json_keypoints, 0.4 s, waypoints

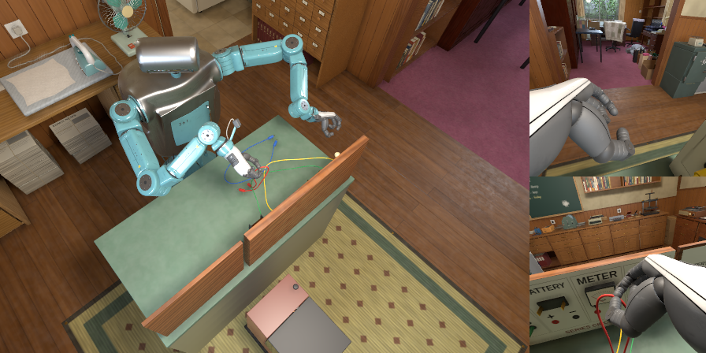R 618 -9 316, 36 65 -66, 87 -49 0, 0, tips 18 38 106, 20 50 108, 6 45 65. L 625 442 160, 70 6 -71, 7 -100 -1, 14, tips 17 -26 107, 17 -68 108, 6 -43 75. Base. Camera 1050 -445 1294, -35 37 -86, 68 74 4
{"right": {"points": [574.6, -87.5, 395.7, 609.5, -4.3, 316.0, 627.0, -14.0, 315.9], "thumb": [18.3, 38.1, 106.4], "index": [19.8, 49.9, 108.0], "middle": [6.2, 44.5, 64.9]}, "left": {"points": [540.9, 434.7, 245.3, 626.1, 424.6, 159.6, 623.5, 458.9, 160.0], "thumb": [17.2, -26.2, 106.7], "index": [17.3, -68.0, 108.1], "middle": [6.3, -43.4, 74.5]}, "base": [0.0, 0.0, 0.000]}

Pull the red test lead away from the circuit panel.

{"right": {"points": [582.0, -89.8, 470.9, 607.5, 0.3, 395.2, 626.6, -7.4, 395.2], "thumb": [17.8, 41.1, 105.2], "index": [20.7, 45.4, 105.1], "middle": [6.2, 44.5, 65.0]}, "left": {"points": [541.0, 434.5, 245.2, 626.2, 424.2, 159.5, 623.6, 458.9, 159.8], "thumb": [17.2, -25.8, 106.7], "index": [17.3, -67.8, 108.0], "middle": [6.3, -43.7, 74.0]}, "base": [0.1, 0.0, 0.000]}
